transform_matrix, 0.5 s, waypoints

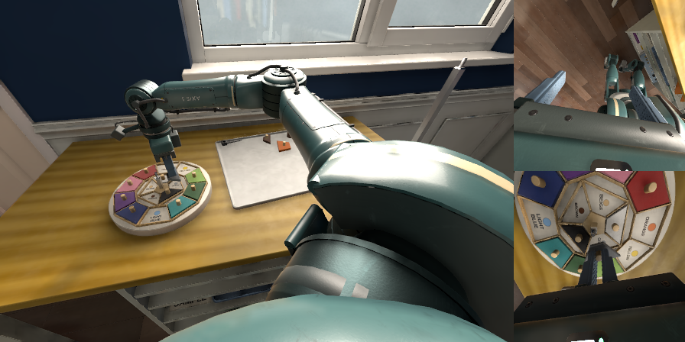R 542 -259 83, 0 0 -100, 91 -42 0, 9. L 277 312 423, 0 0 -100, 0 -100 0, 110. Base. Head -52 40. Camera 82 -67 446, 47 -60 -64, -79 -61 0
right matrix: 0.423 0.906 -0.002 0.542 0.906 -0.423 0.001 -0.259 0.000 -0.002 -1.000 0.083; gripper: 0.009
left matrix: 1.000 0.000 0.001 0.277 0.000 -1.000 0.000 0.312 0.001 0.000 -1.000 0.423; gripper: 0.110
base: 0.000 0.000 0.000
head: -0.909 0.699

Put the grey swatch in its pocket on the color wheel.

right matrix: 0.424 0.906 0.004 0.546 0.906 -0.424 0.001 -0.257 0.003 0.003 -1.000 0.070; gripper: 0.000
left matrix: 1.000 0.000 0.001 0.276 0.000 -1.000 0.000 0.312 0.001 0.000 -1.000 0.423
